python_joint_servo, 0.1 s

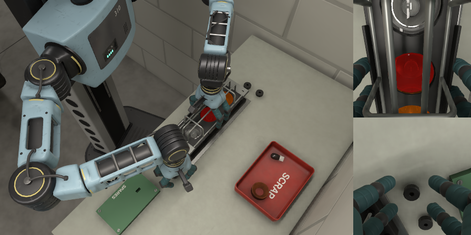R joints 81 67 -84 115 -94 90 -3, 430 -269 58, 0 0 -100, -63 -78 0, 36, tips 18 -26 131, 19 26 131, -19 26 131, -19 -26 131. L joints 91 8 -92 84 91 -89 58, 447 -45 80, 0 0 -100, -95 32 0, 85, tips 19 50 132, 19 -51 132, -19 -51 132, -19 51 132. Torso joints 672. Base. Camera 596 -530 927, -24 44 -87, 91 40 -5
right.servo_j([1.420, 1.161, -1.466, 2.006, -1.637, 1.566, -0.046])
right.gripper.move(0.036)
right.move_thumb(0.018, -0.026, 0.131)
right.move_index(0.019, 0.026, 0.131)
right.move_middle(-0.019, 0.026, 0.131)
right.move_ring(-0.019, -0.026, 0.131)
left.servo_j([1.597, 0.136, -1.597, 1.473, 1.595, -1.550, 1.013])
left.gripper.move(0.085)
left.move_thumb(0.019, 0.050, 0.132)
left.move_index(0.019, -0.051, 0.132)
left.move_middle(-0.019, -0.051, 0.132)
left.move_ring(-0.019, 0.051, 0.132)
torso.move(0.672)
base.move(0.000, 0.000, 0.000)

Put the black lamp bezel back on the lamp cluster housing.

right.servo_j([1.420, 1.162, -1.466, 2.007, -1.638, 1.566, -0.045])
right.move_thumb(0.019, -0.026, 0.131)
right.move_index(0.019, 0.026, 0.132)
right.move_middle(-0.019, 0.026, 0.132)
left.servo_j([1.587, 0.134, -1.604, 1.471, 1.585, -1.541, 1.013])
left.gripper.move(0.071)
left.move_thumb(0.019, 0.029, 0.132)
left.move_index(0.019, -0.017, 0.130)
left.move_middle(-0.019, -0.018, 0.131)
left.move_ring(-0.019, 0.016, 0.130)
